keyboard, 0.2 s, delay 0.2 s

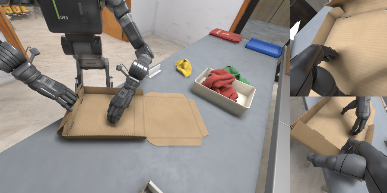R -312 444 384, -14 99 -1, 99 14 5, 34, tips 85 33 102, 23 80 105, 4 83 110, -13 78 106, -33 107 100. L -71 511 409, 0 100 -3, 62 3 78, 96, tips 15 9 122, 21 -106 124, 4 -107 126, -13 -107 122, -28 -103 103. Base. Camera 526, 7 69 72, 99 -11 0

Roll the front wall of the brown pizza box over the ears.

R> d11 f1 j2 L> middle 0 1 0
